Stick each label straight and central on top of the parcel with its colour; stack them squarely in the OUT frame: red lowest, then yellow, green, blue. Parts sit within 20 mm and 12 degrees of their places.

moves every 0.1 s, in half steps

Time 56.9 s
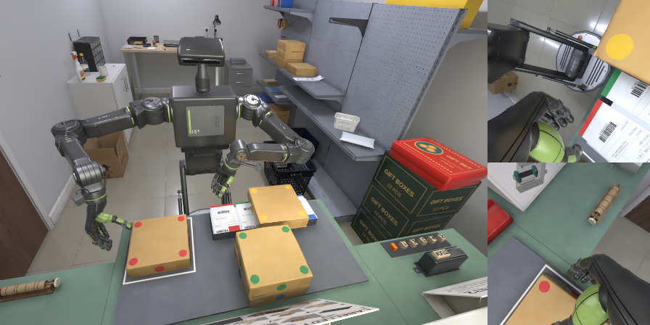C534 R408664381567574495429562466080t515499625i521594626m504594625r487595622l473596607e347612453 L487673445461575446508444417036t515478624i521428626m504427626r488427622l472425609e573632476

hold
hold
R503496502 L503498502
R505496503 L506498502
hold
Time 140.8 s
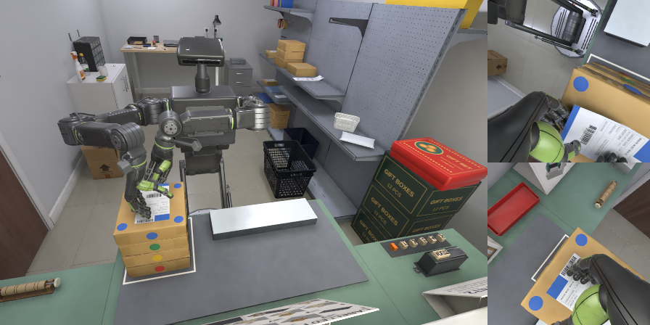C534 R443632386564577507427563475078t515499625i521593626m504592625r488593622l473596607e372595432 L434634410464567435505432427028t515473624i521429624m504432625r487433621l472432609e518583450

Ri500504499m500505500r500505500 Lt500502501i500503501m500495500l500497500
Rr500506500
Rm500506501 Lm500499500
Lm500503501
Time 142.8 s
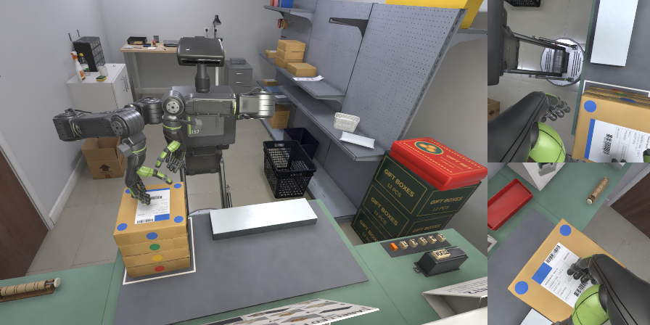C534 R440627397564576507427564476080t515499624i521594625m504595625r488595621l473596607e366594436 L443623424460574446467433433080t515500624i521405626m504406625r487405622l472404607e522574454

R497524525 L528480512499522484500
R499530512 L522484511498516489500l500501500
R502520504 L513492506499508494500l500499500
L505496503
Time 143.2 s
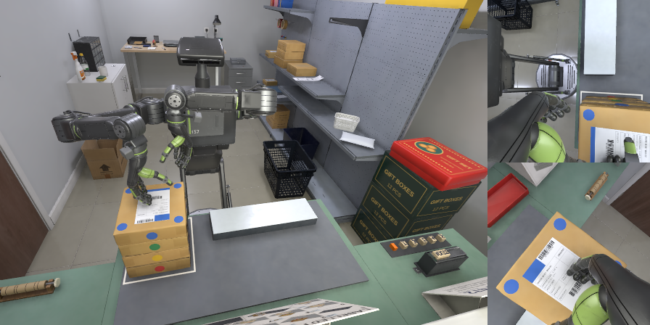C534 R439632400564576507427564475078t515499624i521593626m504592625r488593621l473596607e363596438 L448620426460577450454436439080t515500624i521405626m504406625r487405622l473407608e524571455

hold
R503506502i500502500m500503500 L502498501500500500500
R503504502r499503500 L503498502
R503492502m500504500 L513498499498506496500
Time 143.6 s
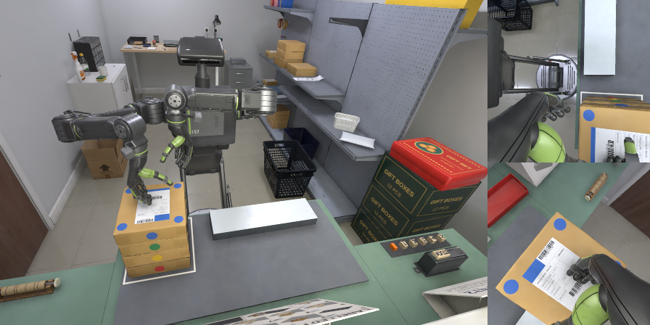C534 R439632400564577507427563475078t515499624i521593626m504592625r488593621l473596607e364596437 L448620426460577450453436439080t515500624i521405626m504406625r487405622l472404607e523571455

R503476502i500503499r499504500 L525496496495512494500
R498464503i500501499r500502500 L537494492492518490500
R489462502497500498500m500499500r500499500 L549490493490524486500
R466470500491500499500i500499500e471490524 L557486491486530485500
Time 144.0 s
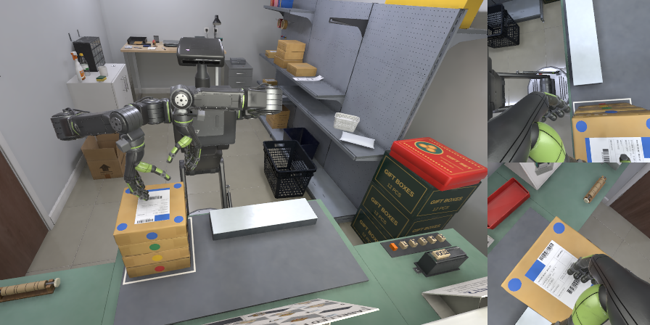C534 R437625399565576506427564475081t515499624i521595625m504595625r487596621l473596607e363594438 L457619423458577452439437451080t515500624i521405626m504406625r487405622l472404607e528570456

R438478498487500498500 L562484488484532484500
R414476493482500497500 L562484488483532486500
R401470491481500496500 L562484488482532487500
R396464491481500496500 L565484487481532489500
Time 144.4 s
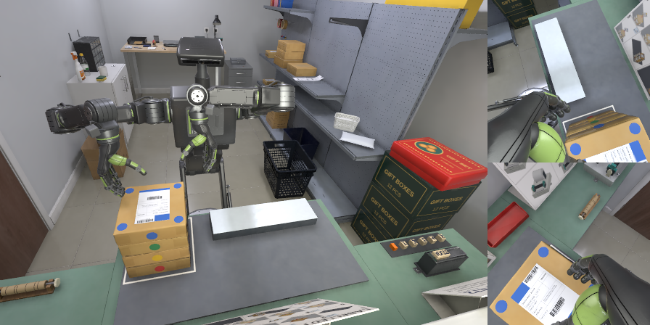C534 R418620397567575497429562467080t515499624i521594625m504595625r487595621l473596607e351596449 L470616420454575453424439477080t515500624i521405626m504406625r487405622l472404607e540569460

R398464492479500495500 L565484487480532491500
R401466491479502495500 L562486488480530493500
R404470494481502496500 L557488489482528495500
R421480494485500497500 L546492491485522497500
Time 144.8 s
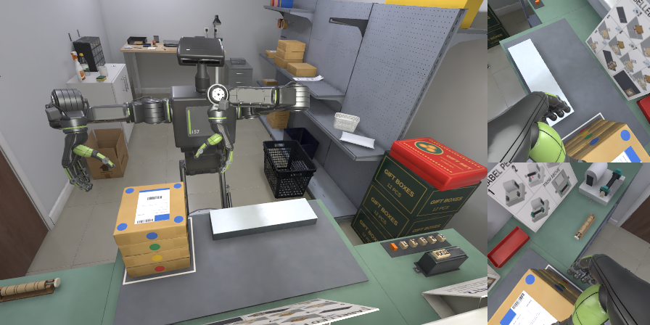C534 R397614395569571486431559458080t515499624i521594625m504595625r487595621l473596607e341599463 L482613417447571453419441503080t515500624i521405626m504406625r487405622l472404607e554570466

R440488495488500496500 L535496495490516498500
R468494497 L518498498496508499500
L507498500
hold
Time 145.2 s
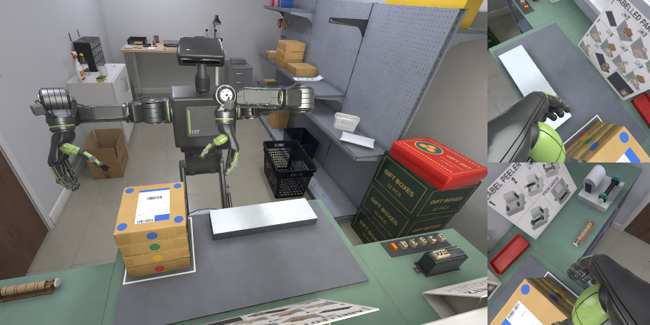C534 R391613394570569483432558456080t515499624i521594625m504595625r487595621l473596607e338601469 L485613416445570454419442509080t515500624i521405626m504406625r487405622l472404607e559572468

hold
hold
hold
L519508508e515500510
L541518514501500498500
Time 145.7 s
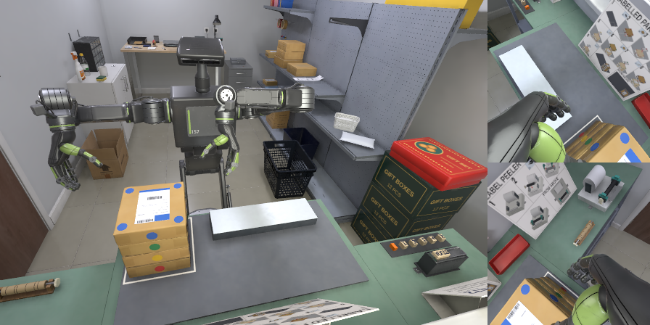C534 R391613394570569483432558456080t515499624i521594625m504595625r487595621l473596607e338601469 L486614416445570454419442509080t515500624i521405626m504406625r487405622l472404607e560572469

L566530522
L582540526504498498500
L593548528507498497500
L597550529507498497500
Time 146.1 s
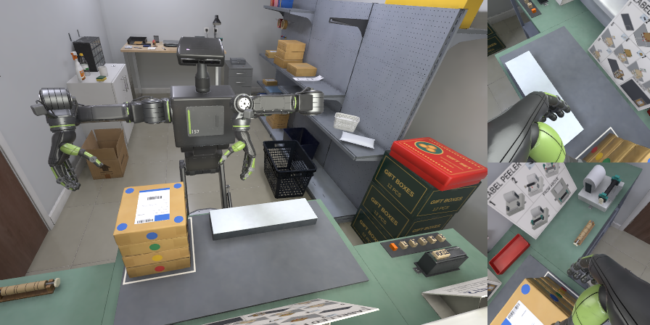C534 R392613394570569483432558456080t515499624i521594625m504595625r487595621l473596607e338601469 L503622421447572456418443506080t515500624i521405626m504406625r487405622l472404607e574579478

L597550529
L597550529505498496500
L597550532507498497500e551538577
L597550532507498497500e546538581
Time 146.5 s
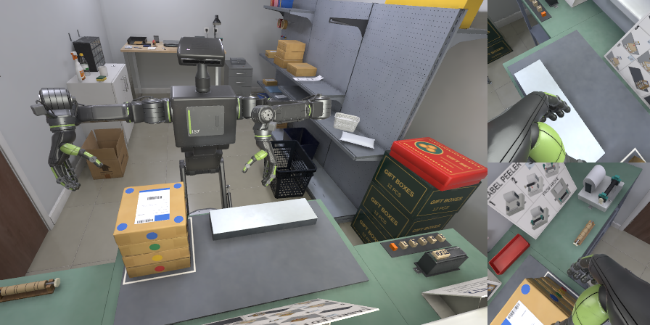C534 R392613394570569483432558456080t515499624i521594625m504595625r487595621l473596607e338601469 L523634427448574458417444503080t515500624i521405626m504406625r487405622l472404607e587588493

L597550529505498496500e540538582
L597550529505498496500
L597550529505498496500
R500498503 L597550529505498496500
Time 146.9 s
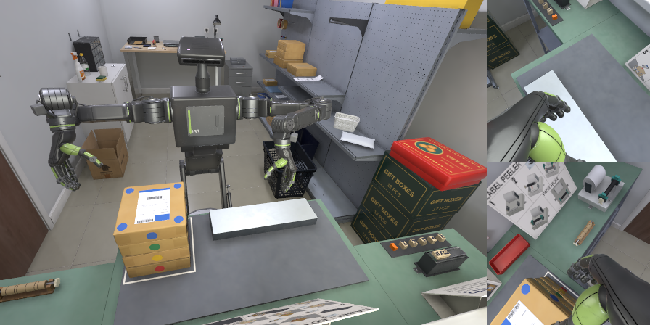C534 R392613394570569483432558456080t515499624i521594625m504595625r487595621l473596607e338601469 L544645433450577460416446500080t515500624i521405626m504406625r487405622l472404607e594597511

L597550529507498497500
L597550529506498499500
L597552529504498498500
L596552531505498496500
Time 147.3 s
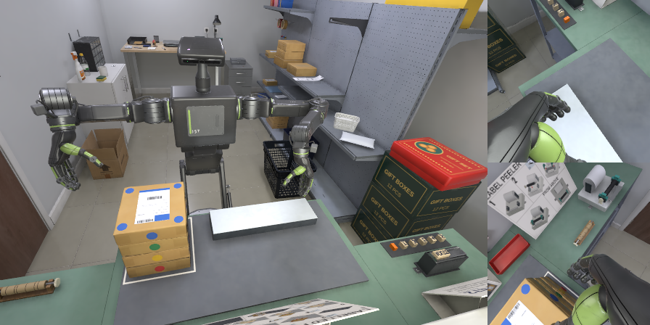C534 R392613394570569483432558456080t515499624i521594625m504595625r487595621l473596607e338601469 L565656439451579463415447497080t515500624i521405626m504406625r487405622l472404607e596603527

L593550528505498496500
L586546527504498498500
L570538522504498498500
L552528517504498498500
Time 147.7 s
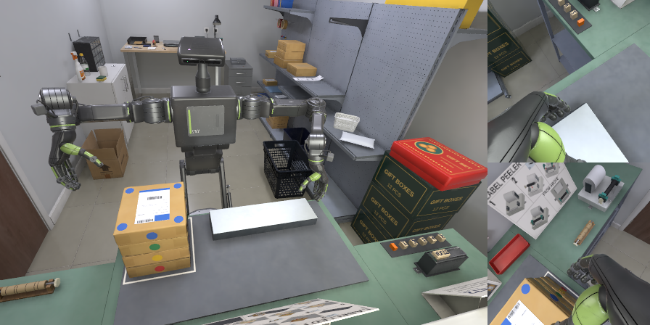C534 R392613394570569483432558456080t515499624i521594625m504595625r487595621l473596607e338601469 L583667445453581466415448495080t515500624i521405626m504406625r487405622l472404607e596606535

L528514510
hold
hold
hold
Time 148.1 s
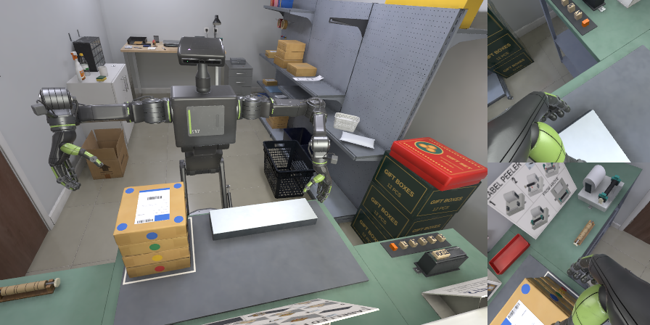C534 R392613394570570483432558456080t515499624i521594625m504595625r487595621l473596607e338601469 L587669446454582466414449494080t515500624i521405626m504406625r487405622l472404607e596606536

hold
hold
L497498498
hold
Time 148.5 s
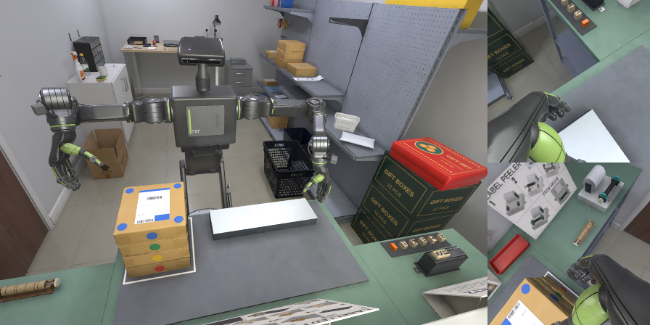C534 R392613394570570483432558456080t515499624i521594625m504595625r487595621l473596607e338601469 L586669445454582466414449494080t515500624i521405626m504406625r487405622l472404607e596606536

hold
hold
L499518502
L499538502
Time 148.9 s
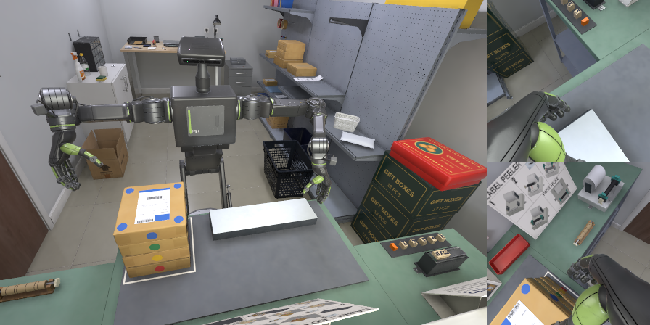C534 R392613394570569483432558456080t515499624i521594625m504595625r487595621l473596607e338601469 L586670445454582466414449494080t515500624i521405626m504406625r487405622l472404607e596606535

L500554503
L500558503
L496548502
L490532500
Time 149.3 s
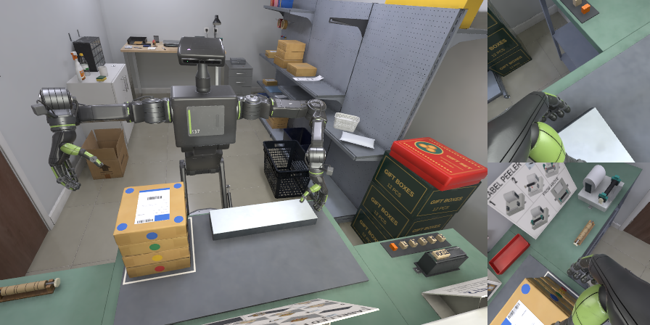C534 R392613394570570483432558456080t515499624i521594625m504595625r487595621l473596607e338601469 L586683446454582466414449494080t515500624i521405626m504406625r487405622l472404607e596607533

L482514497
L478502497
L486498500
L494498501
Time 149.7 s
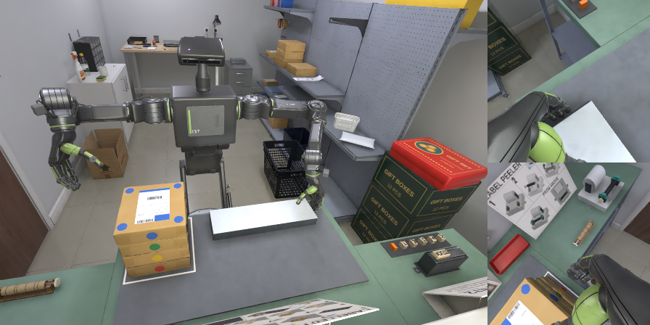C534 R392613394570569483432558456080t515499624i521594625m504595625r487595621l473596607e338601469 L583684445454582466414449494080t515500624i521405626m504406625r487405622l472404607e596608531

L493498500
L485498497
L476498493
L465498490i500501500e502494477
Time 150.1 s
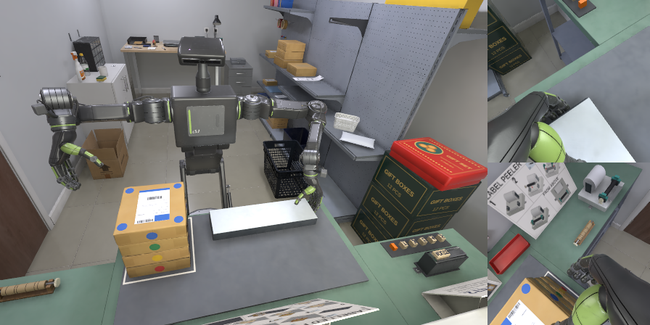C534 R392613394570570483432558456080t515499624i521594625m504595625r487595621l473596607e338601469 L581684444454582466414449493083t515500624i521403625m504403625r487404622l472404607e596608530

L453498487r500501500
L443500484i500507501m500507501r500504500
L441502483i500511502m500511501r500508501
L444502485i500515503m500515502r501511501
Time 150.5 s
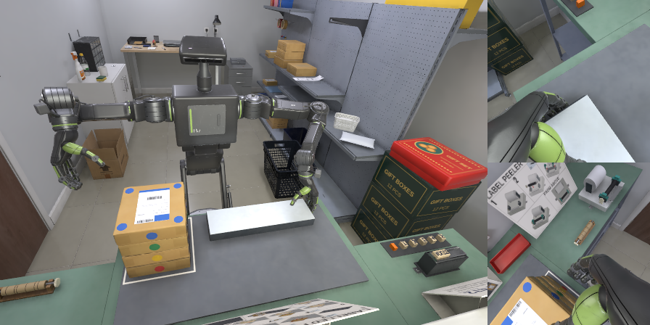C534 R393613395570570483432558456080t515499624i521594625m504595625r487595621l473596607e338600469 L575684443457584466413452492089t515500624i521397623m504396624r487398620l472404606e596607526

L456500489i500516503m500516502r501512502
Li500517503m501518502r501513502
Li499517502m501517501r500512501
Li499515501m500515500
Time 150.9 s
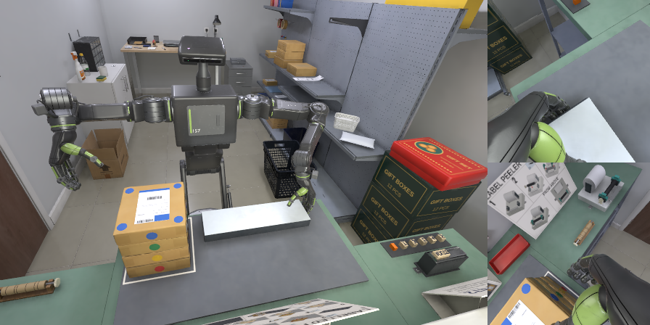C534 R392613394570570483432558456080t515499624i521594625m504595625r487595621l473596607e338600469 L572684442456583466413451492082t515501624i521403625m504403625r487405621l472404607e596607524

L485498497i499515501m500515500
L496496499
L509490504i500512501
L511468505
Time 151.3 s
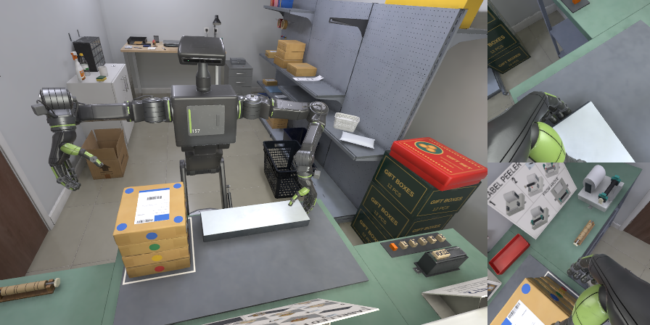C534 R392613394570570483432558456080t515499624i521594625m504595625r487595621l473596607e337600469 L574683442454582466414450493073t515501624i521413626m504413626r487412622l472404607e596607525

L509444504i500506500m501506499r500497500
L509422504i500502500m500502499r500494500
L511408505i500494500m500496500r500494500
L511398505i500490499m500491500
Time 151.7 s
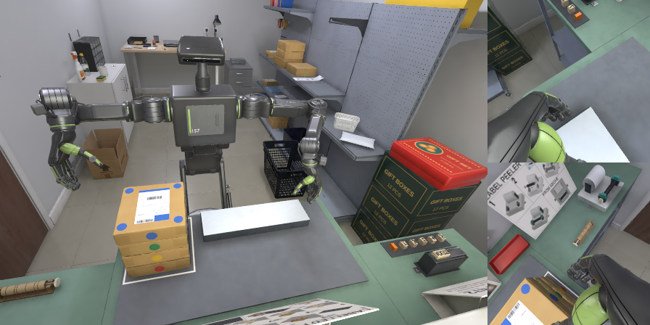C534 R392613394570569483432558456080t515499624i521594625m504595625r487595621l473596607e337600469 L576666443454582466414449494073t515501624i521413626m504413625r487406622l472404607e596605530

L511394505i500492499m500491500
L511410505i500495500
L509434504
L505464503
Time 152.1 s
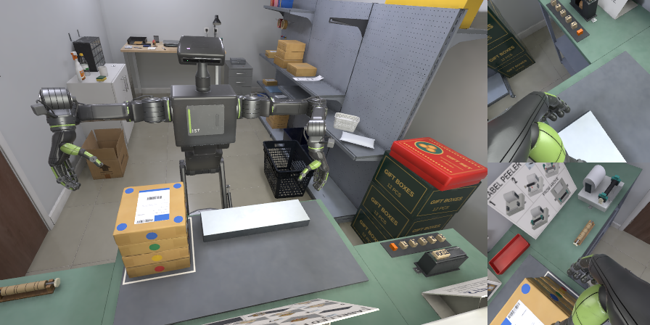C534 R392613394570569483432558456080t515499624i521594625m504595625r487595621l473596607e338600469 L578650443454582466414449493080t515501624i521406626m504406625r487406622l472404607e596603533

L502486501
hold
hold
hold
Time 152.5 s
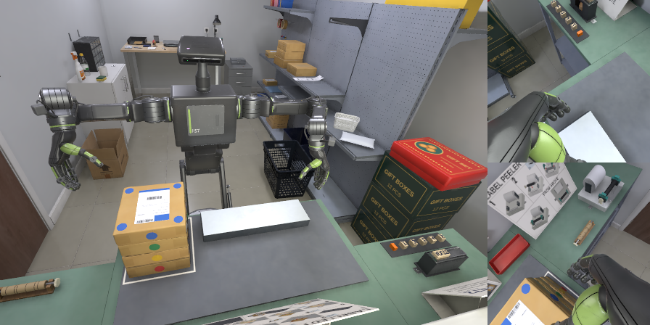C534 R392613394570570483432558456080t515499624i521594625m504595625r487595621l473596607e338600469 L578649443454582466414449494080t515501624i521406626m504406625r487406622l472404607e596603532

hold
L500500503
hold
hold
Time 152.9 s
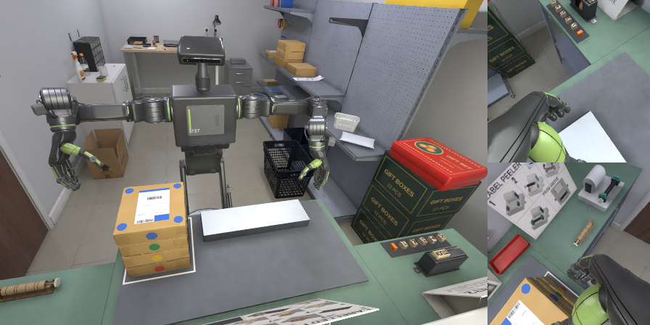C534 R392613394570569483432558456080t515499624i521594625m504595625r487595621l473596607e338600469 L579649443454582466414449494080t515501624i521406626m504406625r487406622l472404607e596603533

hold
hold
hold
hold
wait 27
done
